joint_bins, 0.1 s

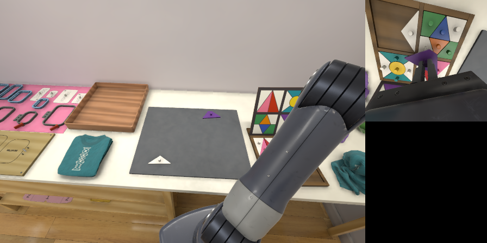R joints 62 40 86 0 53 -72, 282 -411 69, 1 0 -100, -18 98 0, 10. Torso joints 464. Base. Camera 17 130 690, 66 -19 -73, -28 -96 0

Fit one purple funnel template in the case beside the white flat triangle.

137 134 118 128 132 99 1 128 128 128 128
